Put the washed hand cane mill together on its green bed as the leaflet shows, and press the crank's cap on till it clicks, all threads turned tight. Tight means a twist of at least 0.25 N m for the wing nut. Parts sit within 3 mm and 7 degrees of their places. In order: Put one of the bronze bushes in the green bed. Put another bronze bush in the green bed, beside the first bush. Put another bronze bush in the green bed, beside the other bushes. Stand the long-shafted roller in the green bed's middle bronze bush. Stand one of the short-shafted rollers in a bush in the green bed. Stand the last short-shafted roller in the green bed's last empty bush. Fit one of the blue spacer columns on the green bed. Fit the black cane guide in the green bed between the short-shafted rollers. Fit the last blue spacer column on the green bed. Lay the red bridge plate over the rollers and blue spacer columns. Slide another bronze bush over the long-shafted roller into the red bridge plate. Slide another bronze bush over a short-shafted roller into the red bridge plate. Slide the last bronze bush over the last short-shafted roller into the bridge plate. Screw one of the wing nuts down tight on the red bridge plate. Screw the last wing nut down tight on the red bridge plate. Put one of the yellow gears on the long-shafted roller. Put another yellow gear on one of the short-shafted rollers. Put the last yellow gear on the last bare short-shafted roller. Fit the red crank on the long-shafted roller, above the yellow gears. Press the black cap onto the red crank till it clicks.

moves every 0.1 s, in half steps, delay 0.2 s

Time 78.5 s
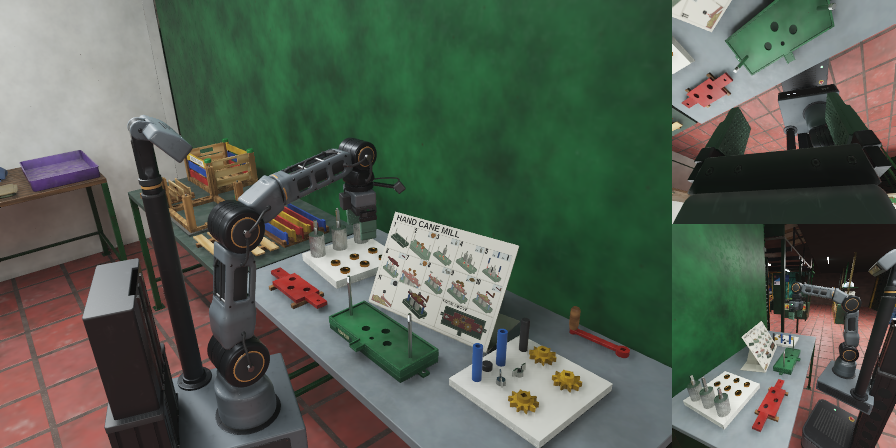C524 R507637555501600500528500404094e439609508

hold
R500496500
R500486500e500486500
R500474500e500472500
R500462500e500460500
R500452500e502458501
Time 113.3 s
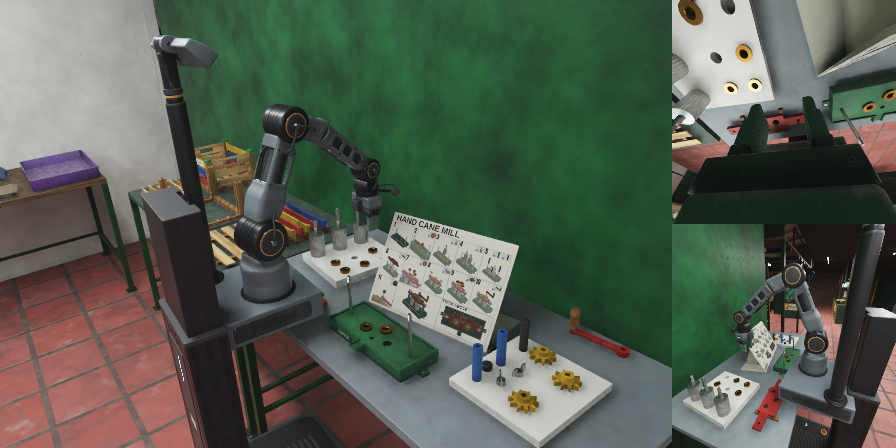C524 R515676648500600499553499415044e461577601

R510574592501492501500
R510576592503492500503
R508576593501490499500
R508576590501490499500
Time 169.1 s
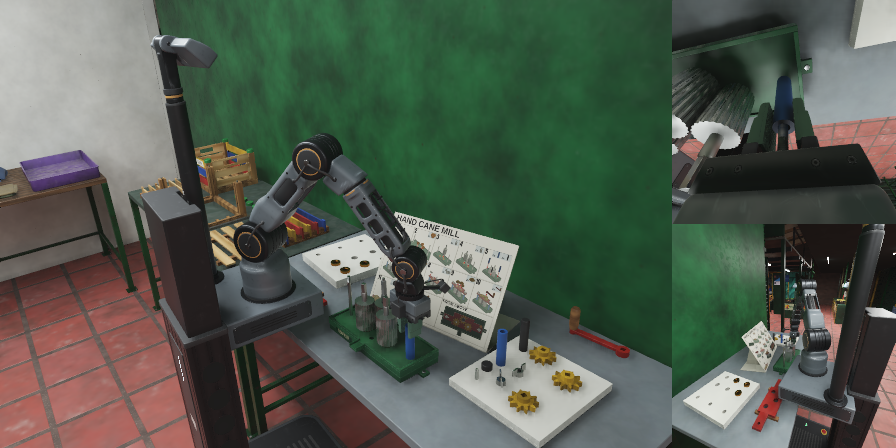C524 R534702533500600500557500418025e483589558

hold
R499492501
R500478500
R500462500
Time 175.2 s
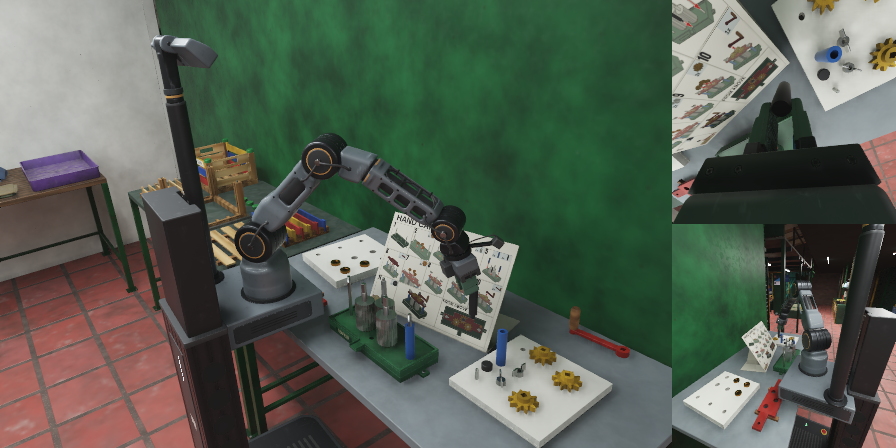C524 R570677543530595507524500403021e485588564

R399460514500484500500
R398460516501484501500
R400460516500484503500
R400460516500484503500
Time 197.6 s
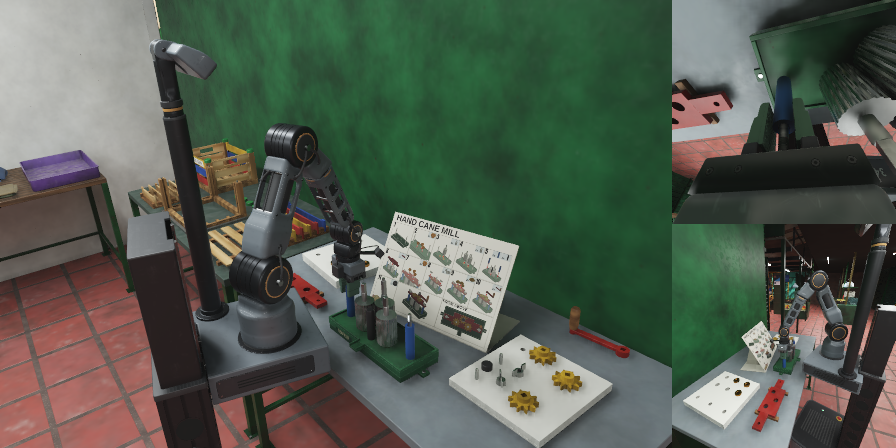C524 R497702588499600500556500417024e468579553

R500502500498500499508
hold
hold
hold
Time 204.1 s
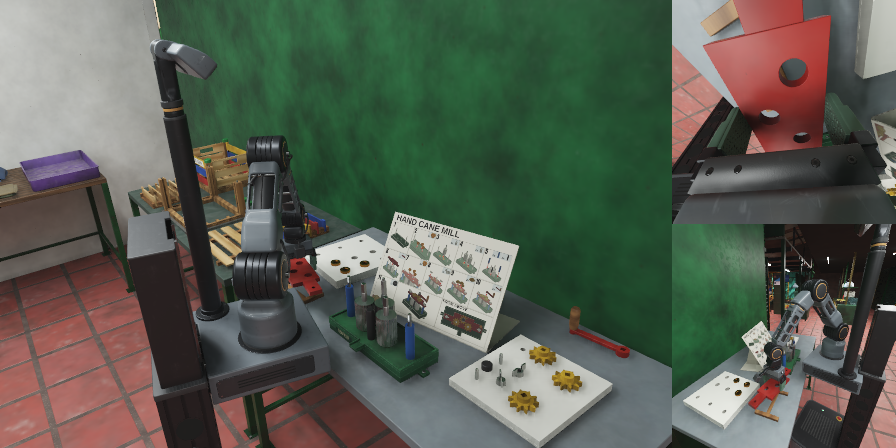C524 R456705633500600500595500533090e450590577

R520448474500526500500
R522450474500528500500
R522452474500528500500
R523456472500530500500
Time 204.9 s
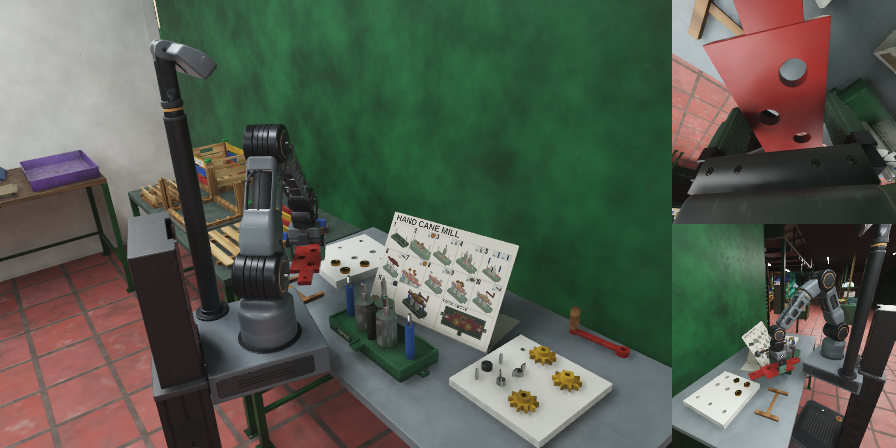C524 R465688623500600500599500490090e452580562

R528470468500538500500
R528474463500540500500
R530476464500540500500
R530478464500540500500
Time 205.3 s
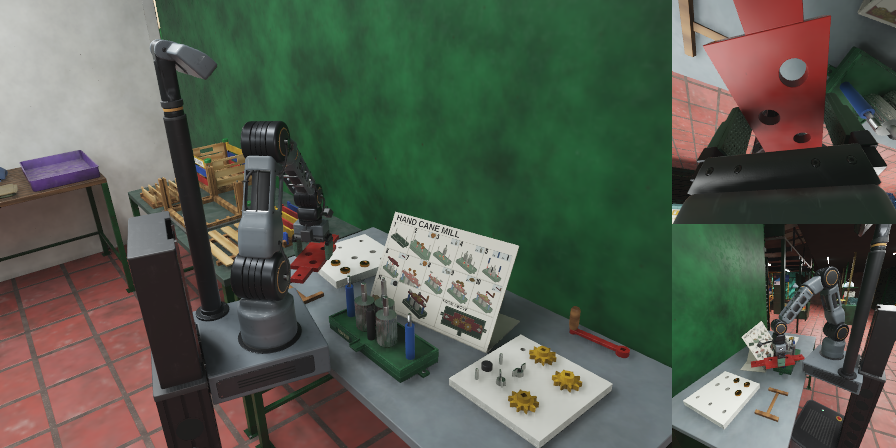C524 R471683616500600500593500462090e453576554

R530478464498540499500
R528478463498540499500
R528478463500540500500
R530478464501540498500
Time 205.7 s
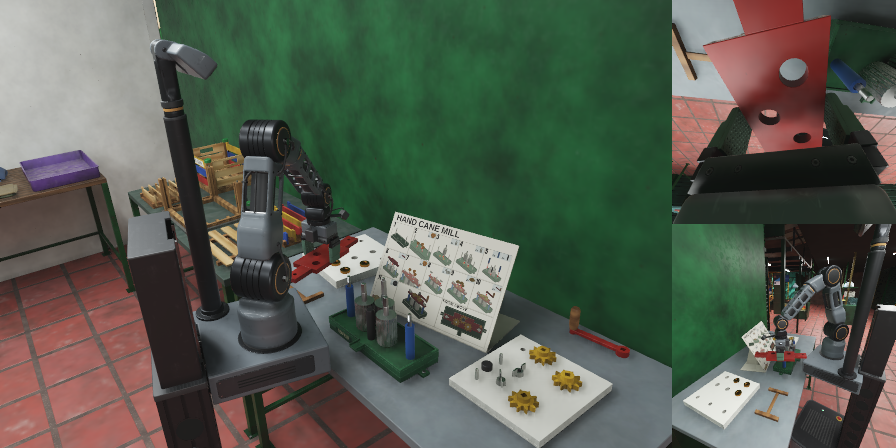C524 R478681608500600500577500436090e454574548

R530478464500540500500
R530478464500540500500
R531478463500540500500
R531478463498540499500
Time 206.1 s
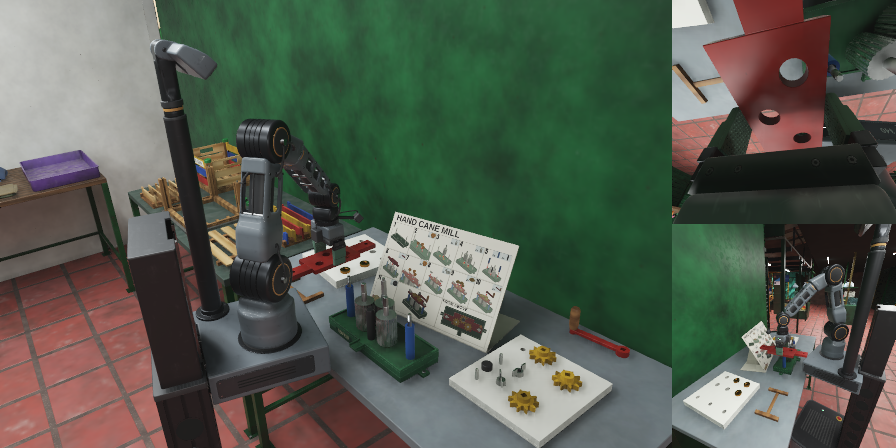C524 R484678601500600500553500415090e454573543

R530478464498540499500
R530478464500542500500
R530480464500542500500
R531480463500540500500
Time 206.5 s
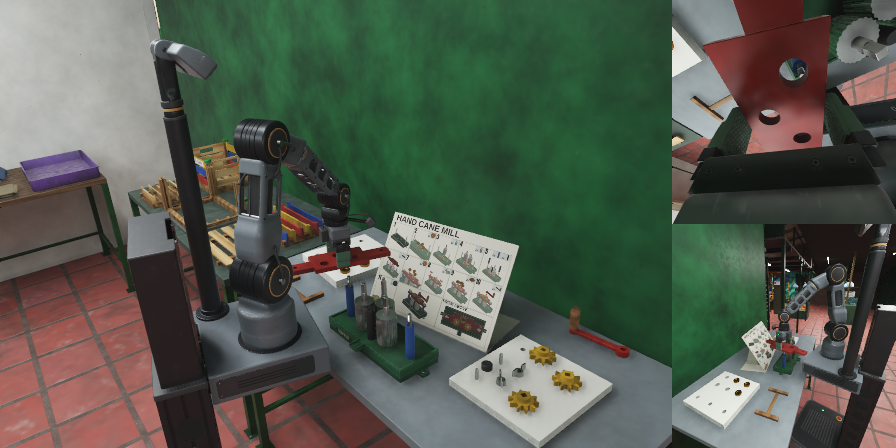C524 R491676593500600500525500403090e453572538

R530480464499540497500
R530480464499540497500
R530482464500542500500
R533484464500542500500
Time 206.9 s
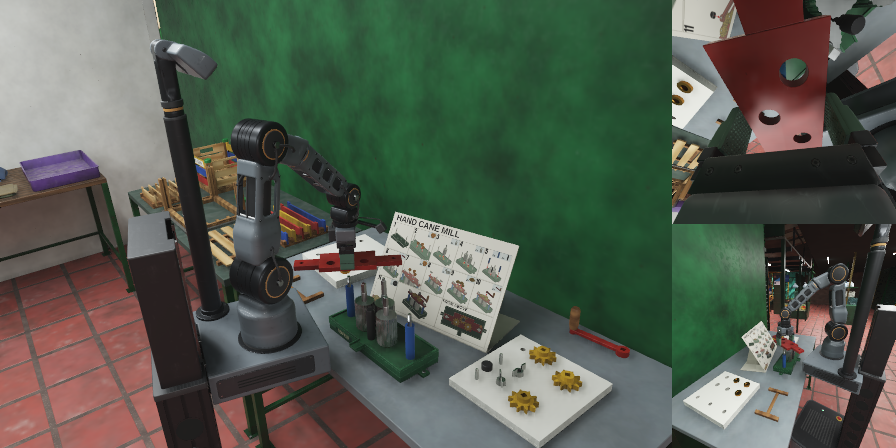C524 R497673585500600500494500400090e453571534

R533484464500542500500
R530484464500540500500
R530486464500540500500
R533486464498540499500
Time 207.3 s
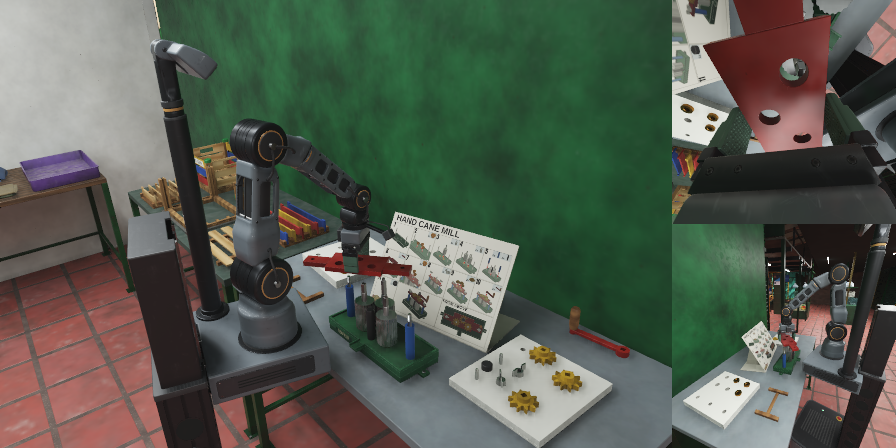C524 R504672577500600500463500407090e452571532

R533486464498542499500
R530486464498540499500
R528488468500538500500
R522490474500532500500
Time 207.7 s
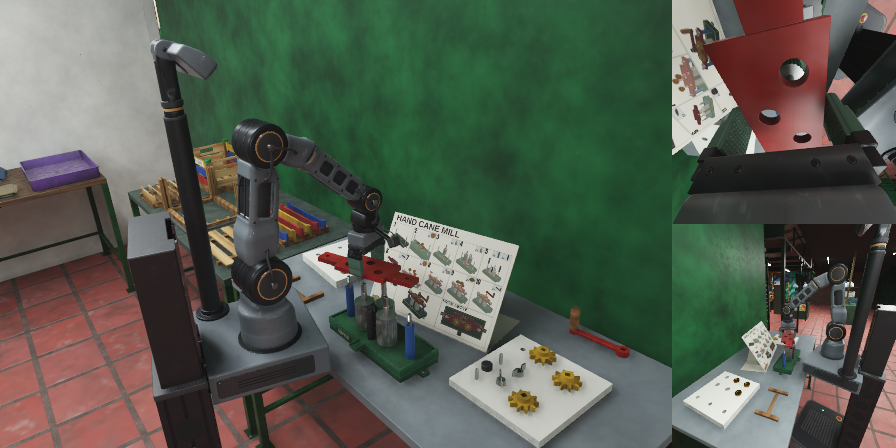C524 R511671569500600500436500424090e453571531

R516492481500526500500
R509496489498514499500
R506500494
R504498498
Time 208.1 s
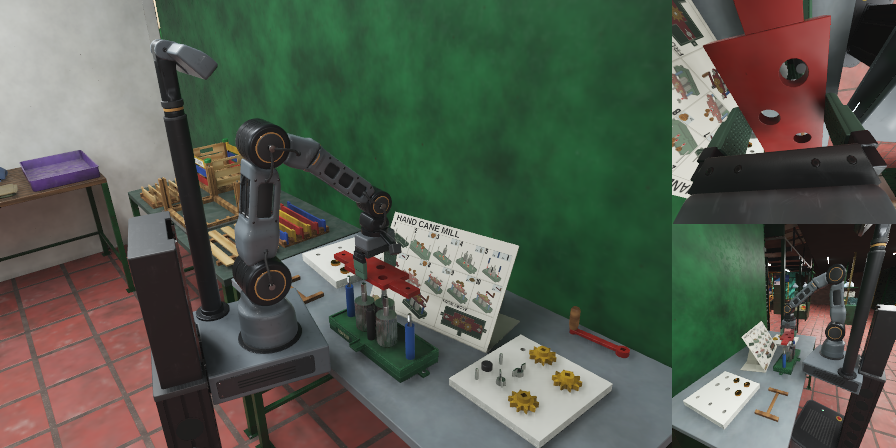C524 R516671563499600500419500442090e455571531

hold
hold
hold
hold
hold
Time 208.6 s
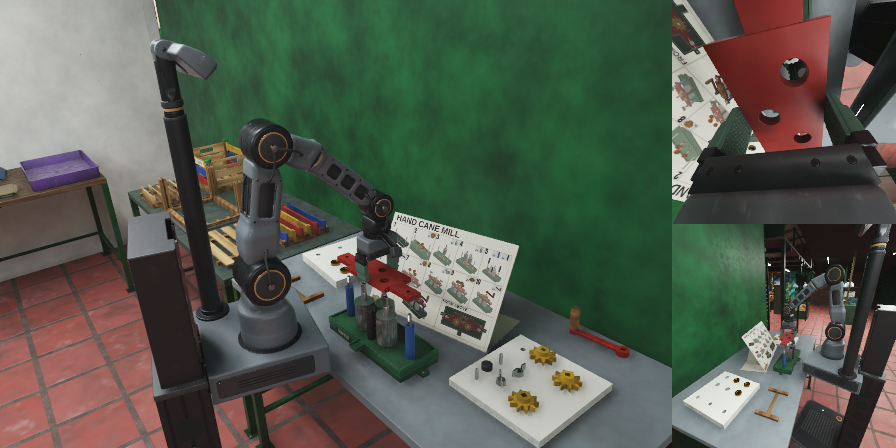C524 R517673563500600499418500443090e456571531

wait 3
R499498497
R498506496
R498516496502500501500
R498520499
R498522499
R500520500
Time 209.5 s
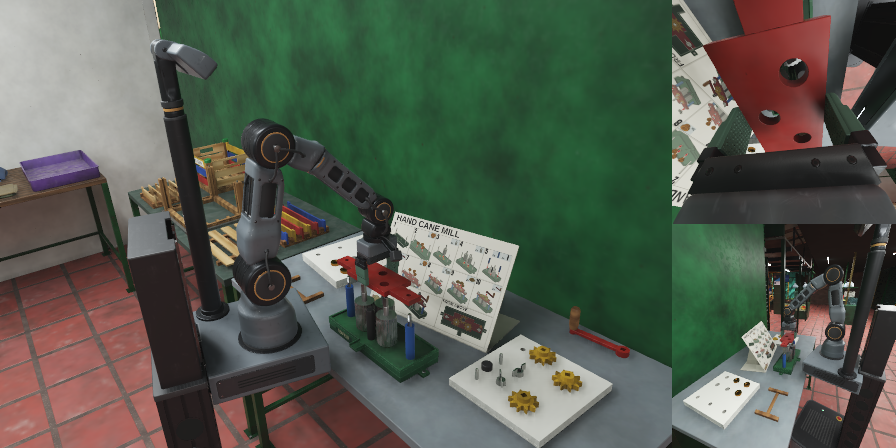C524 R517676562500600500418500443090e458572532

R500514500
R498508499
R498498499
hold
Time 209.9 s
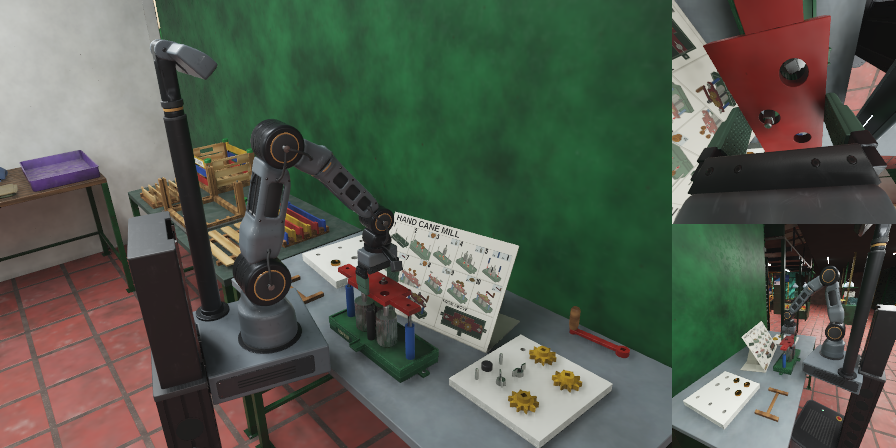C524 R517683562500600500418500443090e463573534

hold
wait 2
R498494499
R501500498
R501502498
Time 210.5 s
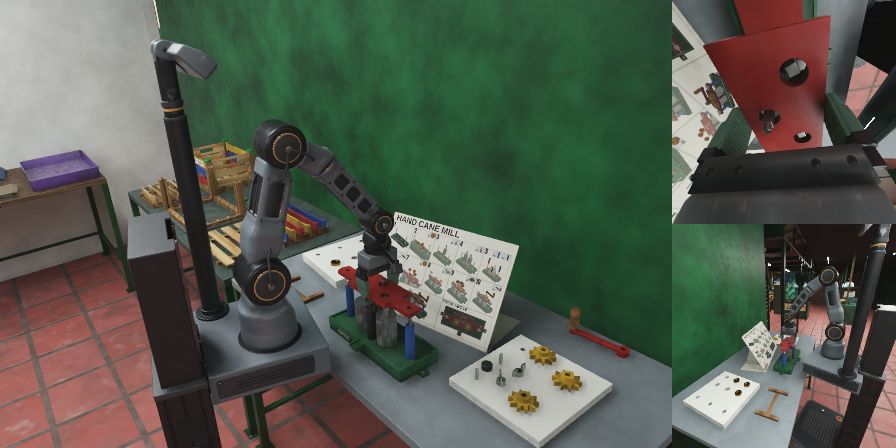C524 R517684562500600500418500443090e463573535

R500498500
R498494499
hold
hold
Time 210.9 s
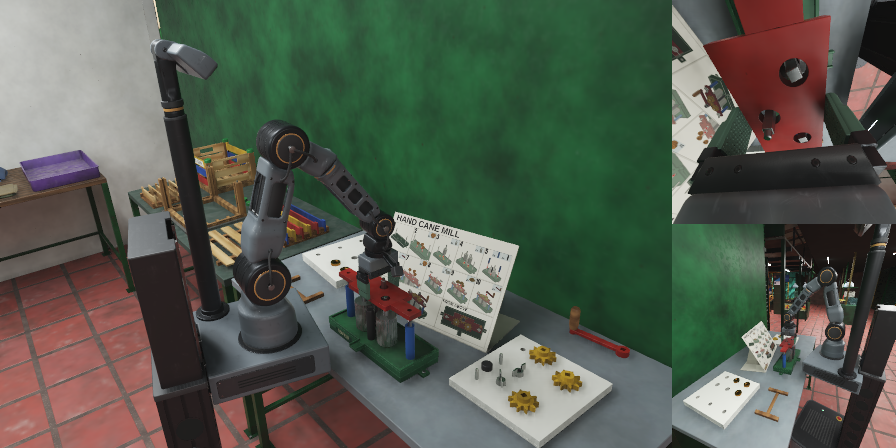C524 R517686562500600500418500443090e465574536

hold
R498496499
R498502499
R498506499
R500506500
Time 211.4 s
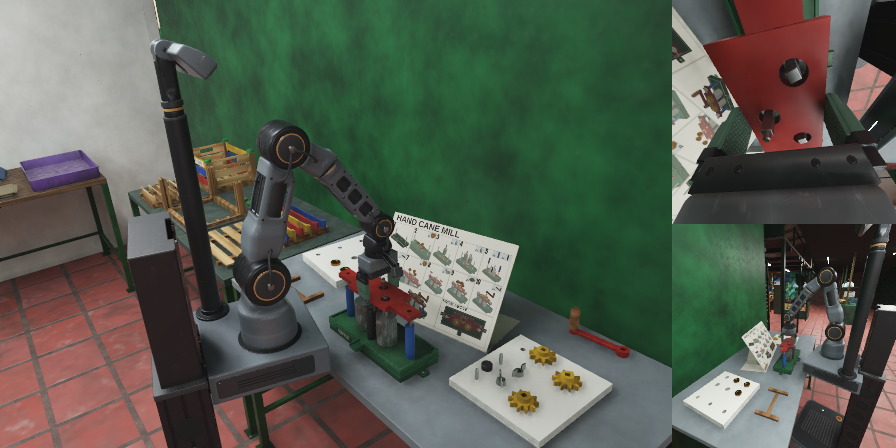C524 R517687562500600500418500443090e465574536

R500504500
R500502500
R498496499
hold
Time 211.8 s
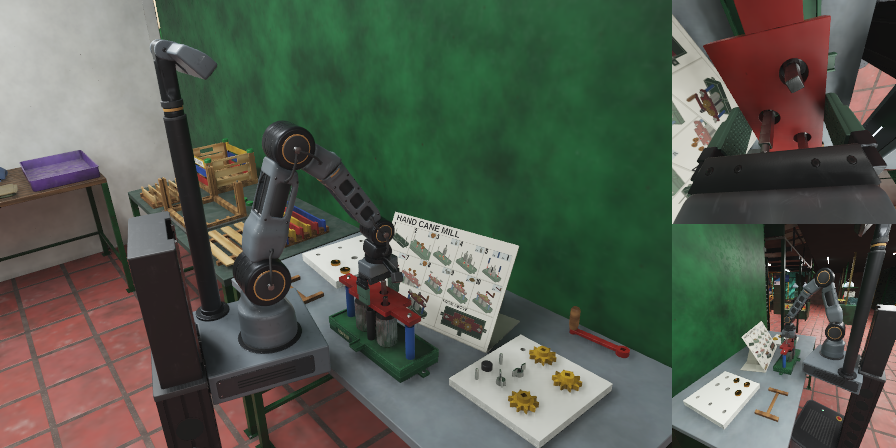C524 R517690562500600500418500443090e468575537

hold
hold
R500494500
R500498500
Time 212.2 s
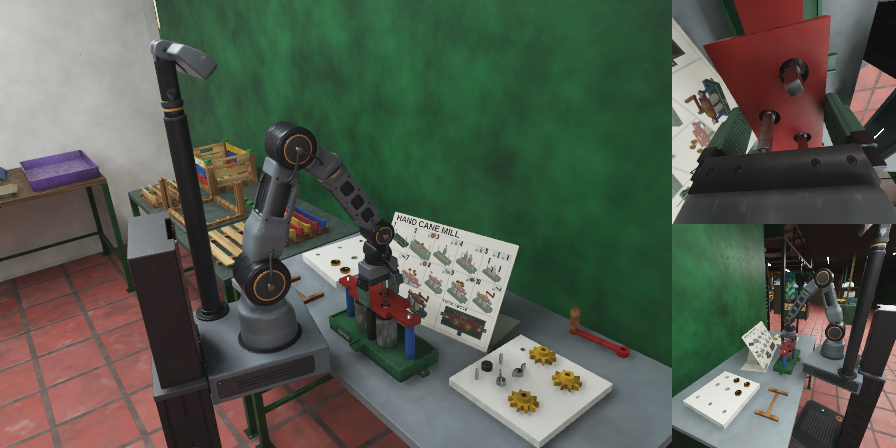C524 R517691562500600500418500443090e469575538

R500500500
R498498499
hold
hold
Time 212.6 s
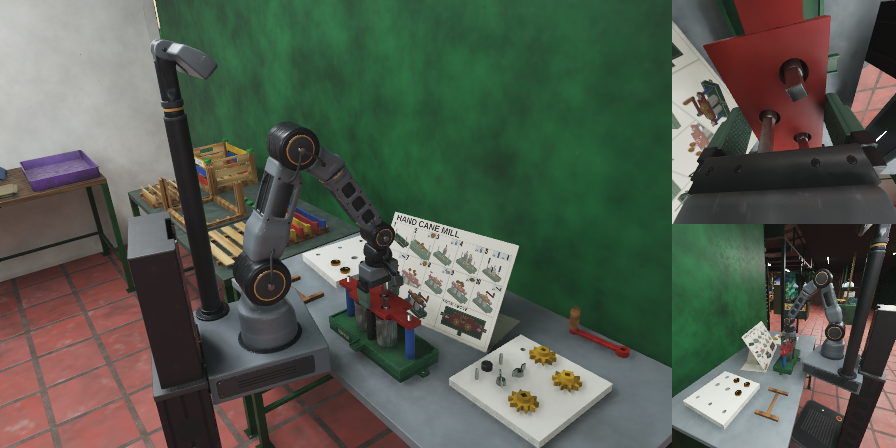C524 R517693562500600500418500443090e470576538

hold
R498502499500500500510
hold
hold
hold
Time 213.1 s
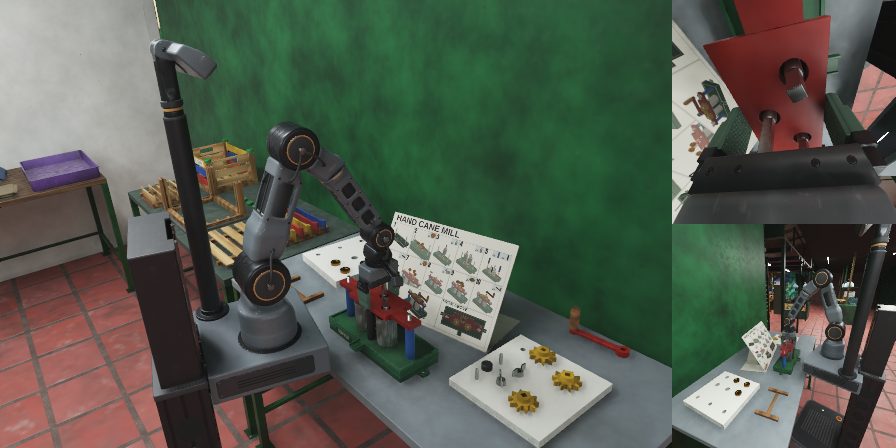C524 R517693562500600501418501443090e470576538

hold
hold
hold
hold
R500492500
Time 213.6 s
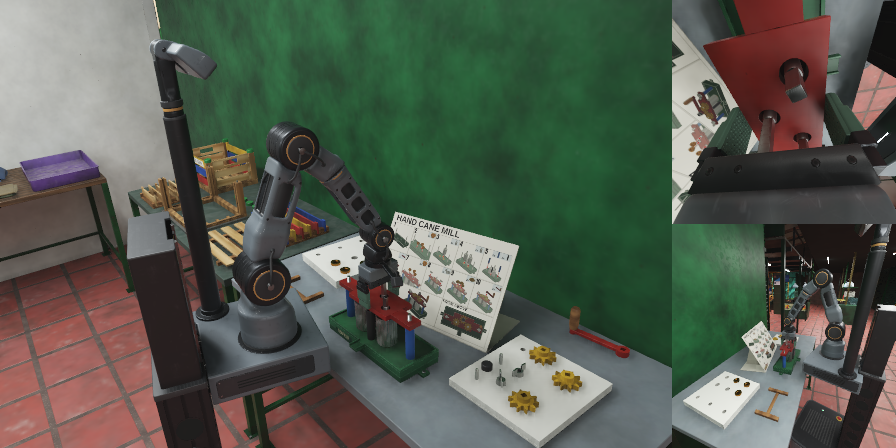C524 R517693562500600501418501443090e470576538

R500474500
R498454511500496500500
R493442528500488500500
R488448553500476500500
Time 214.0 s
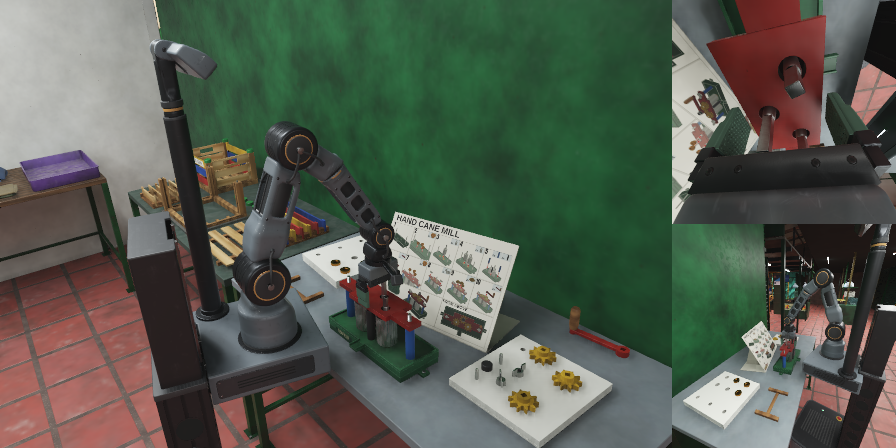C524 R517691562500600500418500443094e468575537

R481466577500462500500
R478484594500454500500
R477494603499452502500
R477504603500454500500
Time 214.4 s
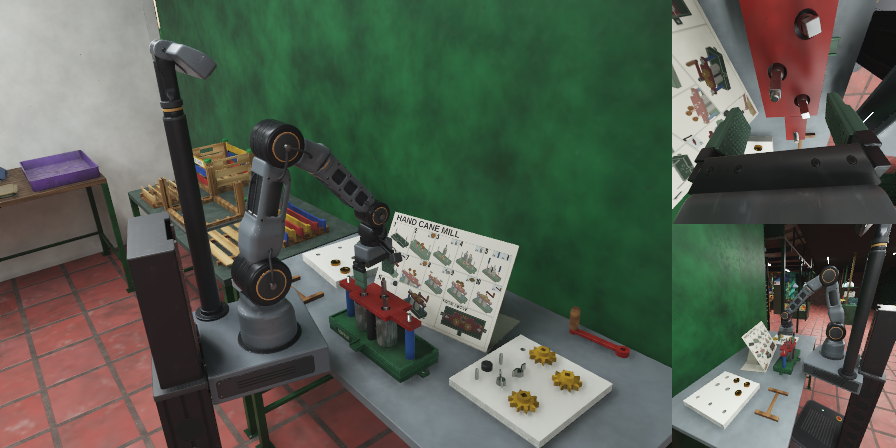C524 R514680572500600500428500430094e462573537

R477514600502454501500
R478524598502454501500
R478530598502456501500
R478536598502456501488
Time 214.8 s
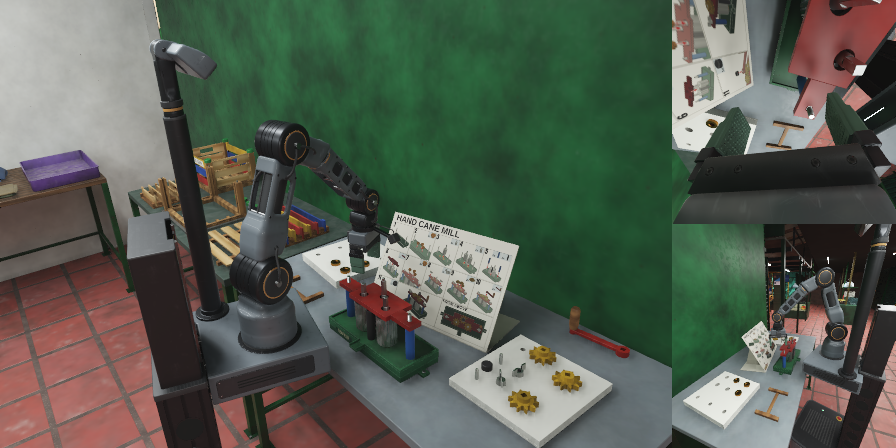C524 R509681594500600500456500410094e464576546

R477540595502454501500
R478544594502454501480
R479546592502454501500
R478548594502456501471
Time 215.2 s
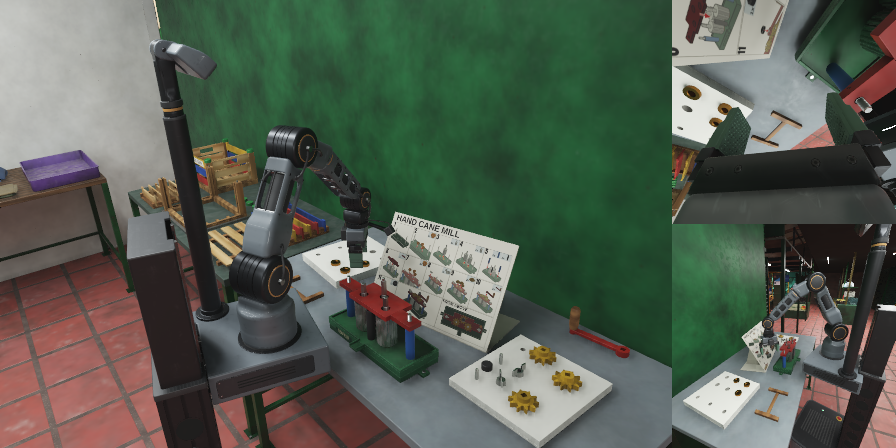C524 R504688614500600499487499401094e468583560

R480548595503456499500
R480548595501456498479
R478548594500456500500
R479548592502458501490
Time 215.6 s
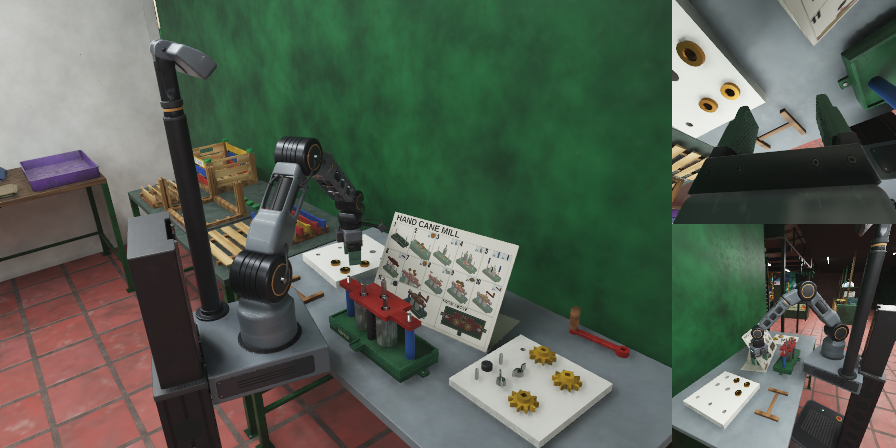C524 R500698634500600500520500402068e470593575

R481546584502460501500
R485538565502468501500
R491530539503482499500
R497520517503492499500
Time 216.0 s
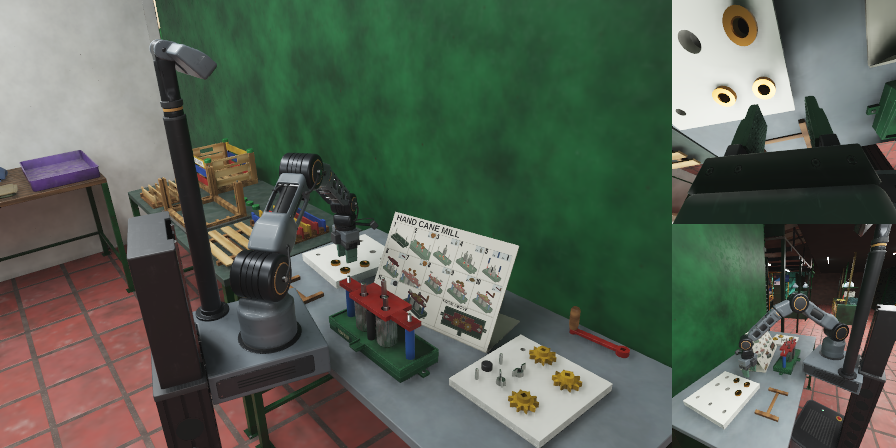C524 R495707653500600499549499413049e469608588

hold
hold
hold
hold
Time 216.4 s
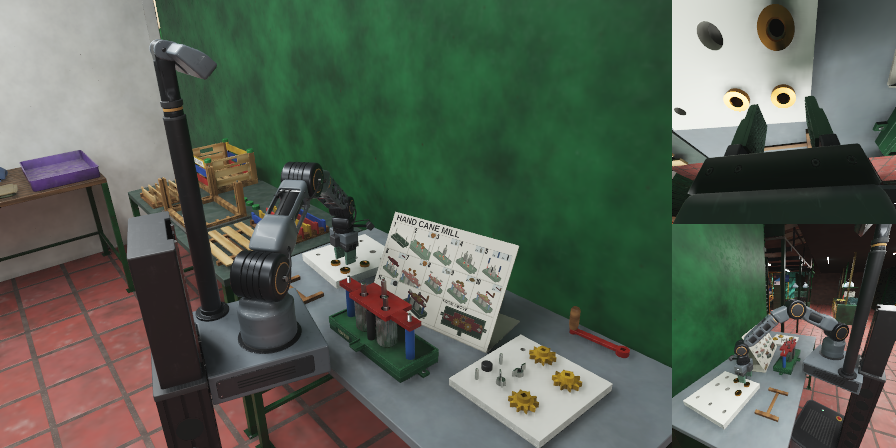C524 R494711658500600500557500418049e469614591

hold
R498512499
R496526500
R496538500
R497540501
R498534499
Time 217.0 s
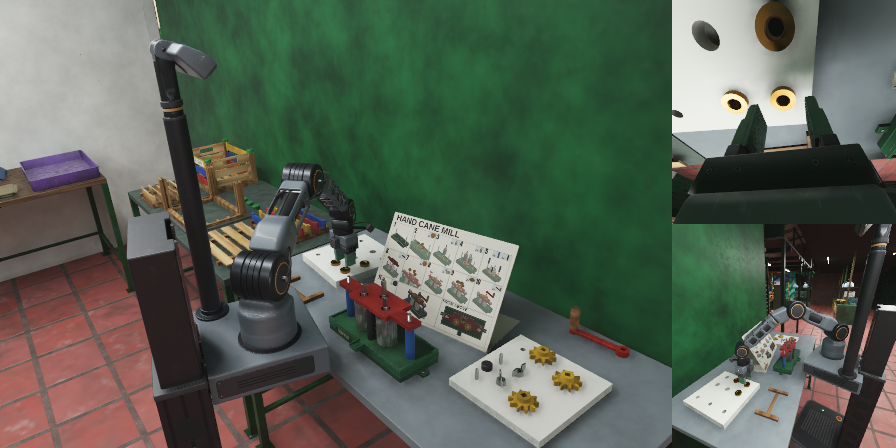C524 R493714658500600500556500417049e469615592

R500524500
R500512500
R501504498
hold
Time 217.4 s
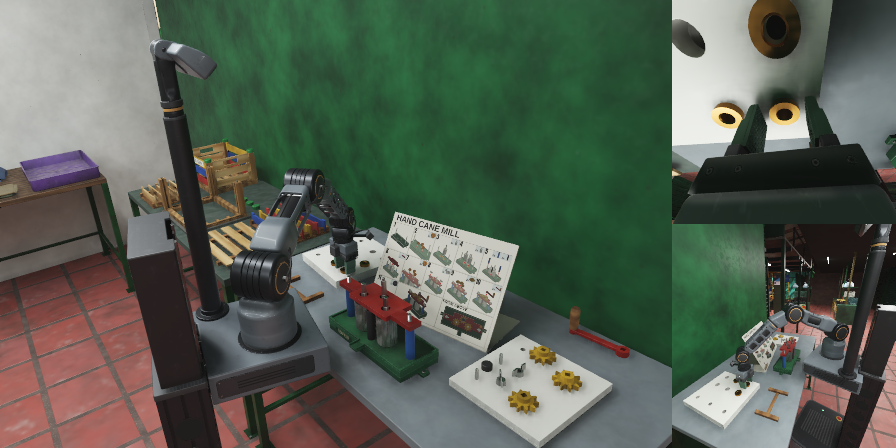C524 R493721658500600500556500417049e469619594

R500500500500500500478
hold
hold
hold
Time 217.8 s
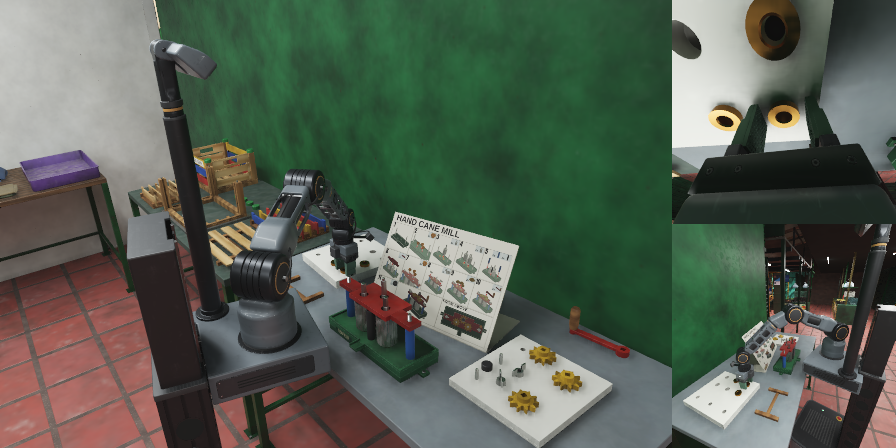C524 R493722658500600500556500417049e470620594

hold
hold
hold
hold
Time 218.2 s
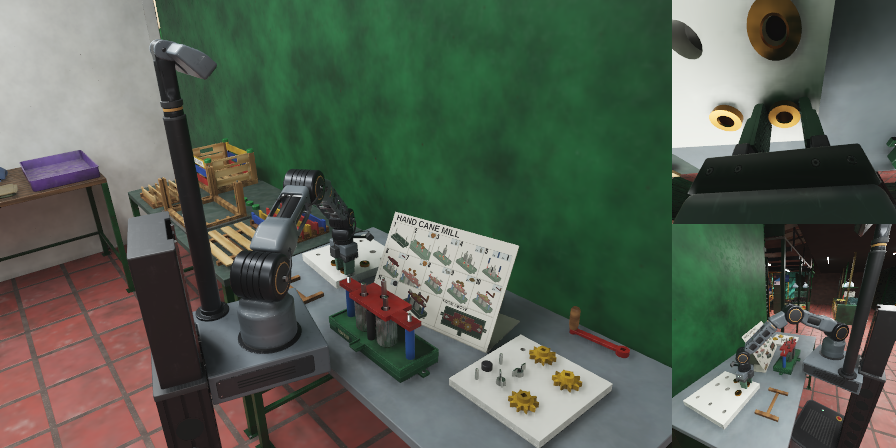C524 R493722658500600500556500417036e470620594

hold
R500500500500500500490
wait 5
R500492500
R500482500
R500470500
R500460496
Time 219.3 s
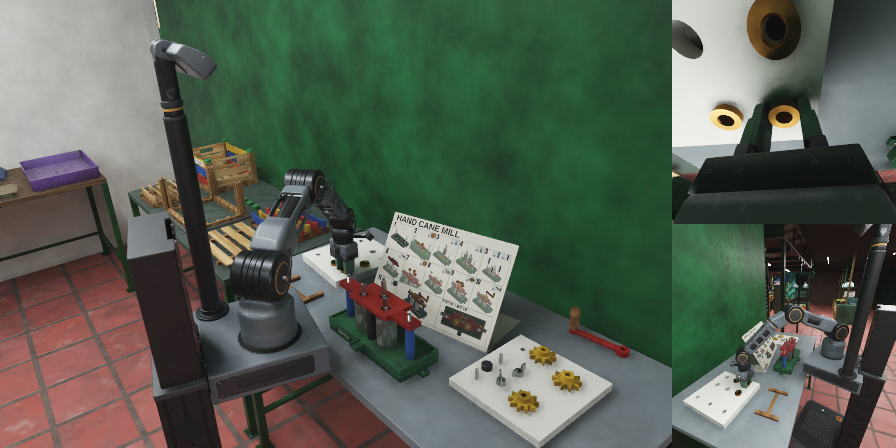C524 R493721658500600500556500417035e470620594

R506448478
R514436455
R522438427
R528446408
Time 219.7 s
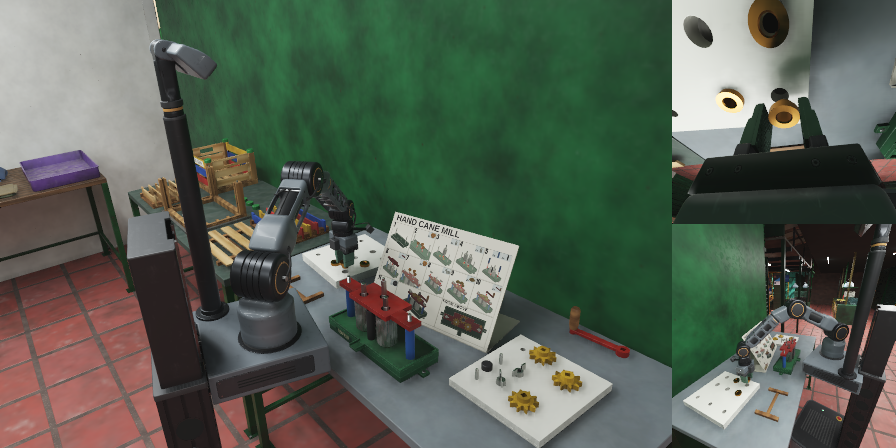C524 R494712655500600500556500417035e469613591

R530452397
R530452397
R530452397
R530452397
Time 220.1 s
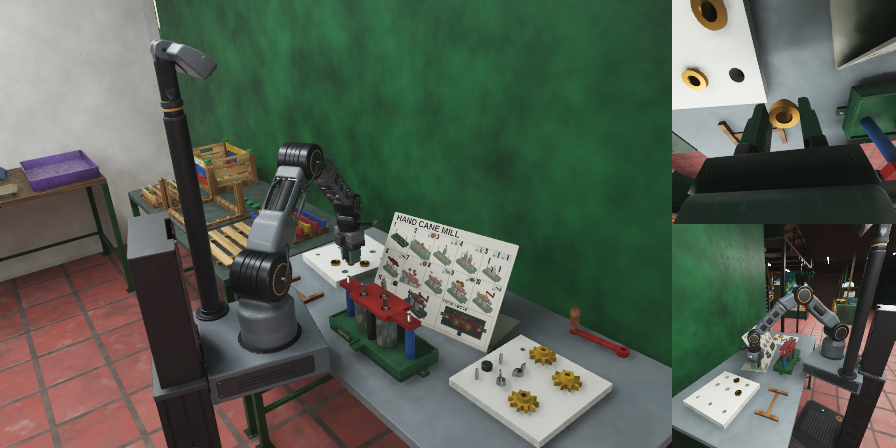C524 R500700636500600501556501417035e470597579

R531454398
R531454398
R530452397
R530452397
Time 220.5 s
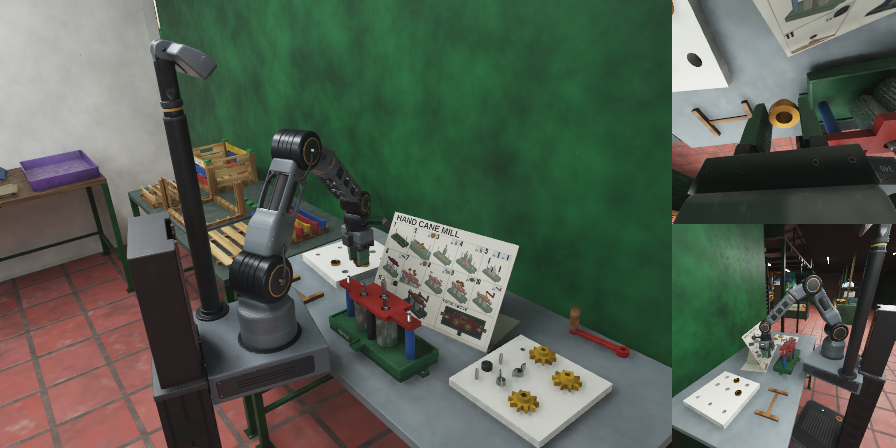C524 R506690615500600501556501417035e470585563

R531452398
R531454398
R530454400
R530454400
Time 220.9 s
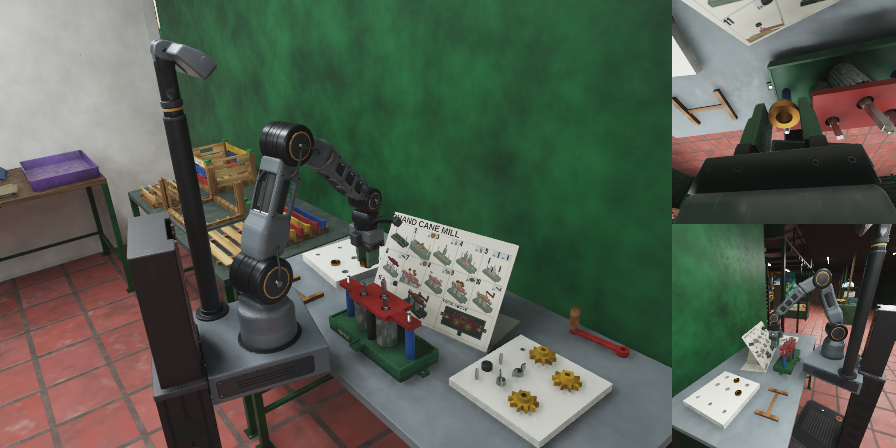C524 R512680593500600501556501417035e466577548

R529458401
R527466409
R520486433
R512502459
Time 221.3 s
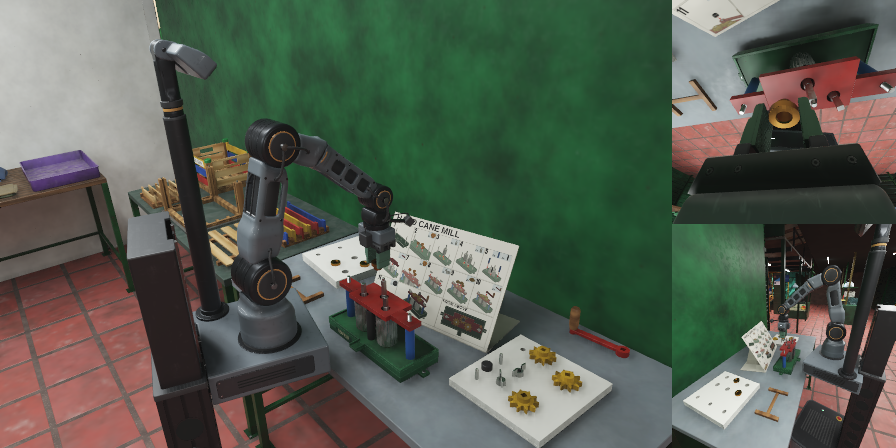C524 R518672575500600501556500417035e460572535

R507506483
R503502495
hold
hold
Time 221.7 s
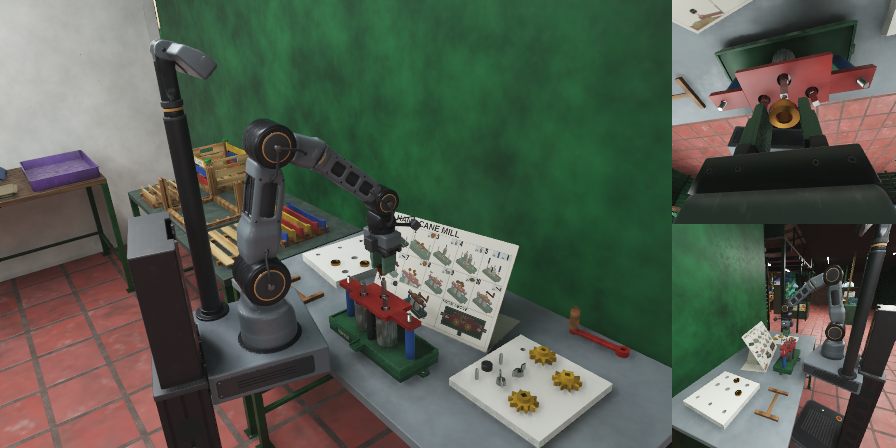C524 R521671565500600500556500417035e458572532

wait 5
R500510500
R500520500
R500524500501500503500
R500520500
R498516499
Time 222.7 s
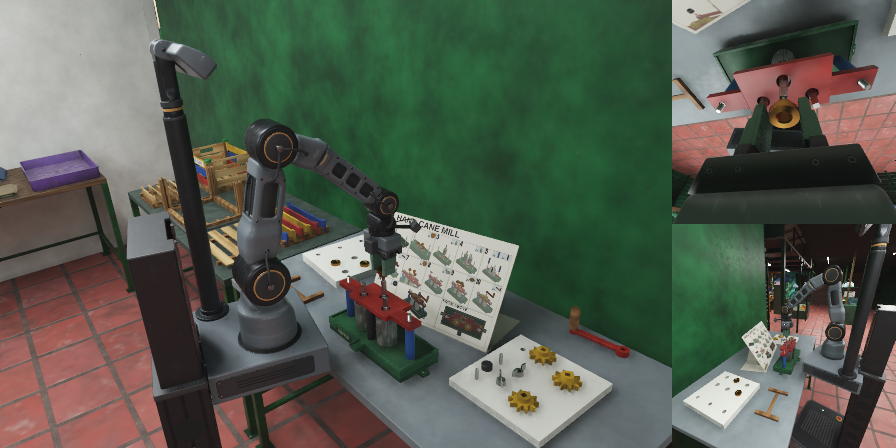C524 R521673565500600500556500417035e460572533

R498512499
R500506500
R500502500
hold
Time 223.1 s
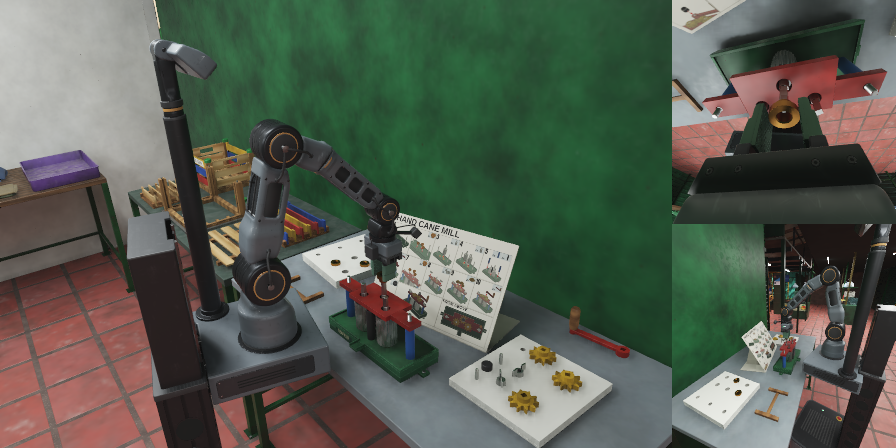C524 R521677565499600500556501417035e462573534

hold
R500516500
R500532500
R500542500
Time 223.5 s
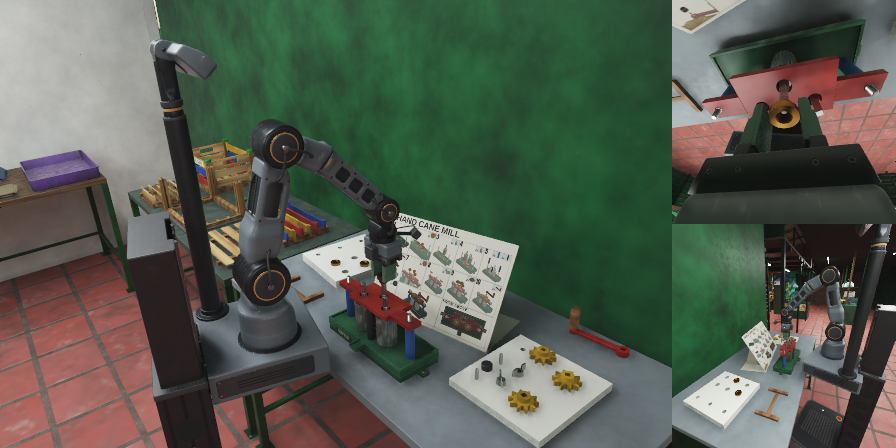C524 R521677565499600500556501417035e462573534

R500540500
R500534500
R500524500
R500520500
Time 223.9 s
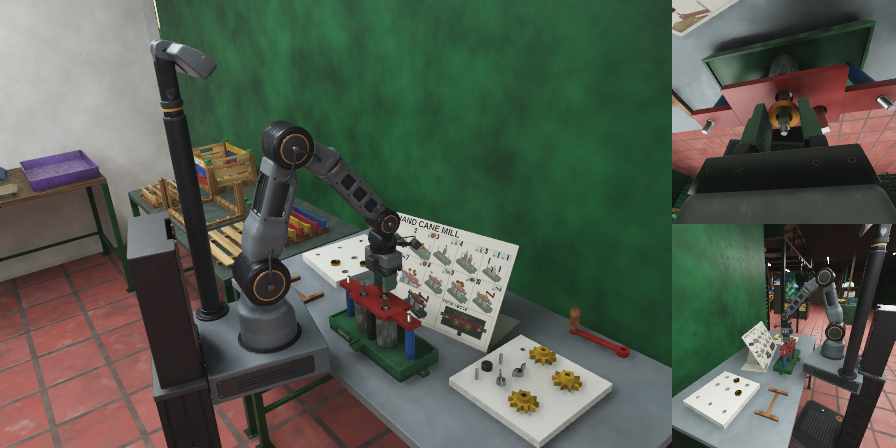C524 R521686565499600500556501417035e467575537

R500518500
R500518500
R500516500
R500510500
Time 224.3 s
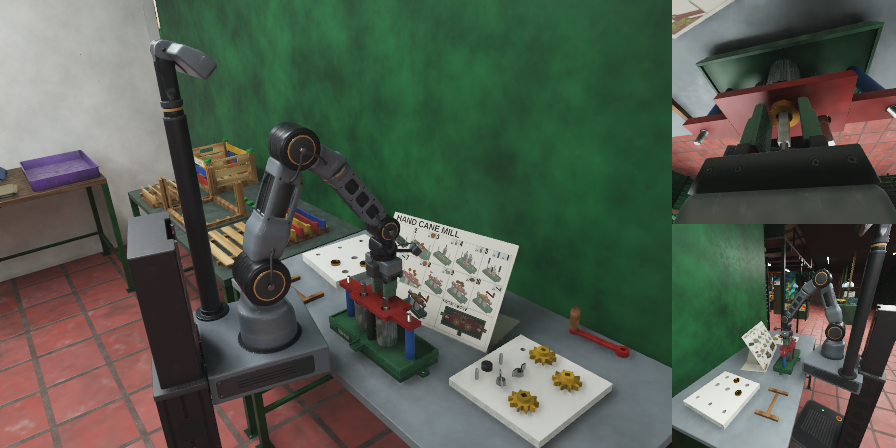C524 R521690565499600500556501417035e471576539

R500504500
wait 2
R500502500500500500510
R500502500500500500509
hold
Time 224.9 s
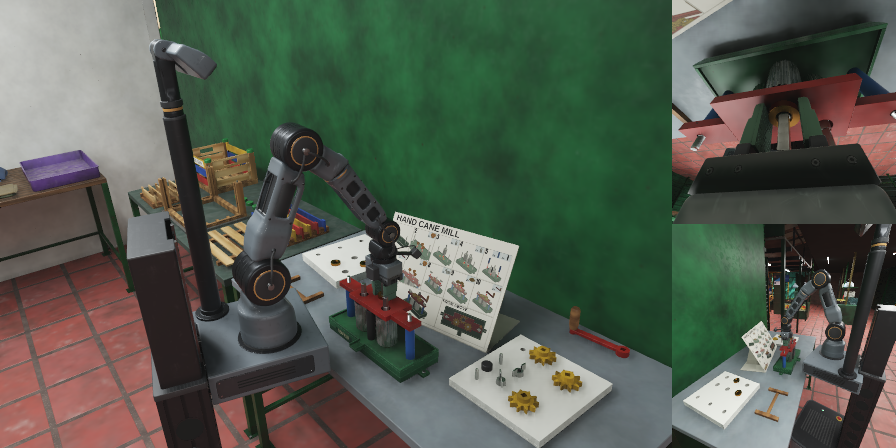C524 R521692565500600500556500417035e472577540

hold
hold
hold
R500492500
R500476500
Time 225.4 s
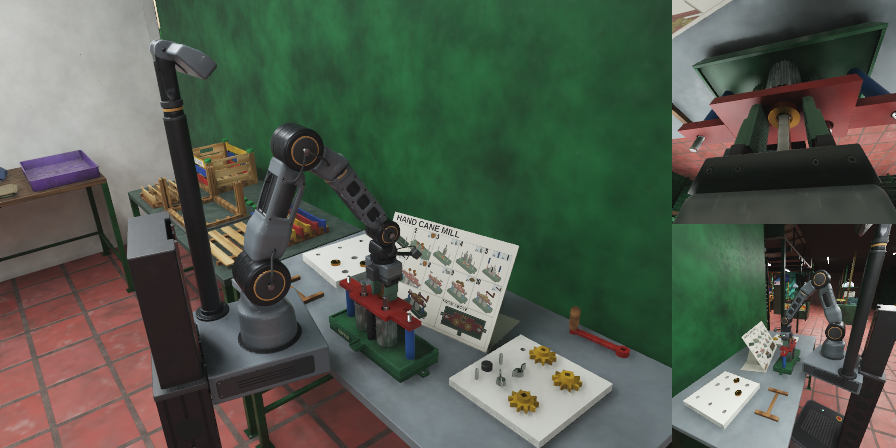C524 R521692565500600500556500417044e472577540

R500460500
R500448500
R500438504
R496430514500502500500
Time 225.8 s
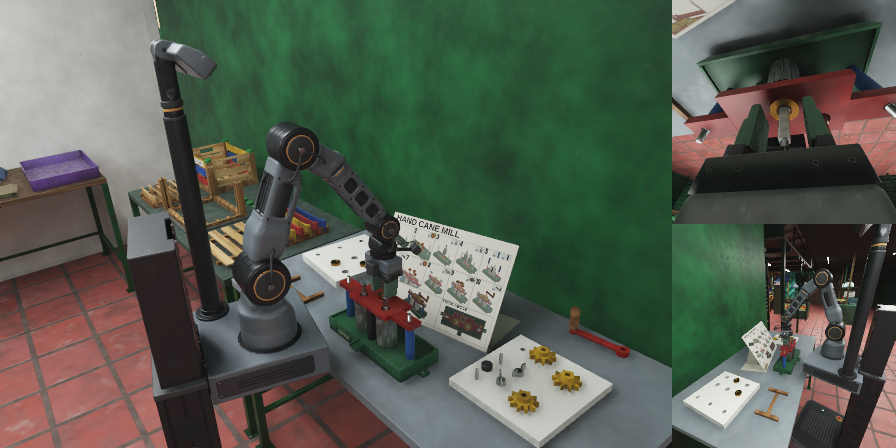C524 R521688565500600500556500417044e469575538

R487444539500504500500
R476472574500506500500
R470502596500506500500
R469524602500508500500
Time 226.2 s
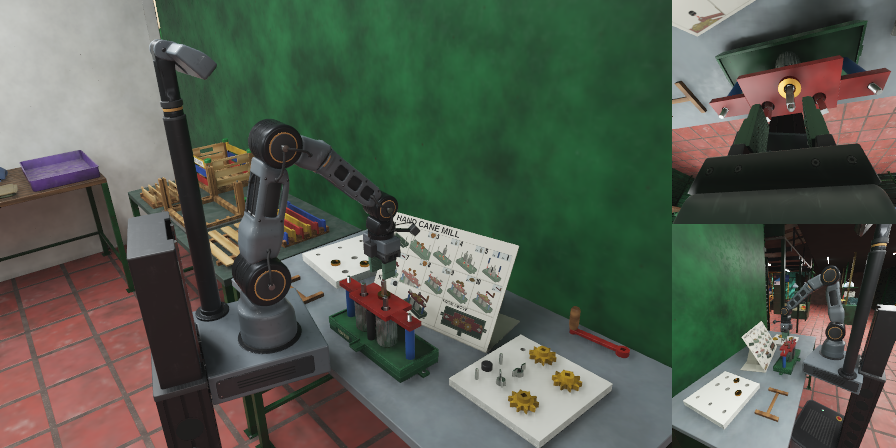C524 R519674568500600500555500417044e461573535

R468536599500508500500
R469540598500508500500
R469538598502508501500
R468538599502508501500
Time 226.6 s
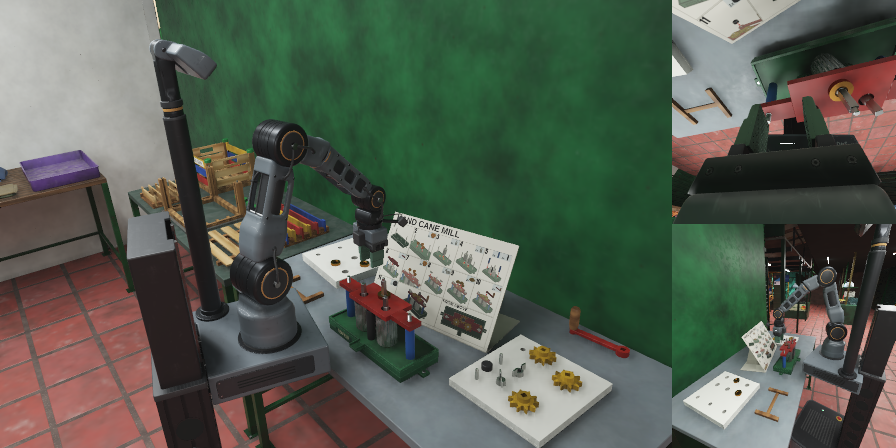C524 R513678589500600500551500414044e464575543

R468540599502508501500
R468540599500508500500
R468538599500508500503
R468538599503508499500
